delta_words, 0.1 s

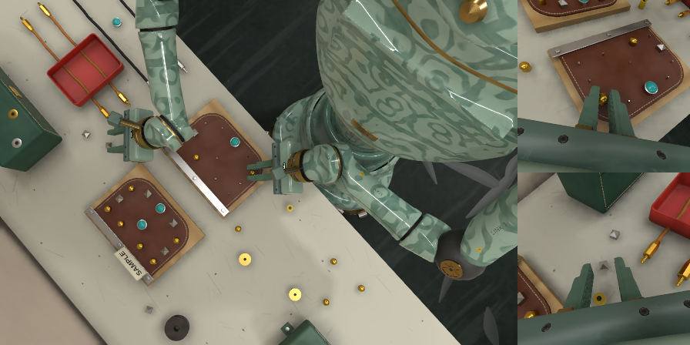R -338 1081 184, -76 65 -1, -2 -1 100, 30. L -17 1081 112, -77 64 -3, -3 0 100, 14. Base. Camera 1125, -1 99 10, 100 1 0

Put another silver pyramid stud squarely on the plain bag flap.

R left 14 down 19 near 3 cw 1 tipleft 1 L left 2 down 4 close 13 B500500500
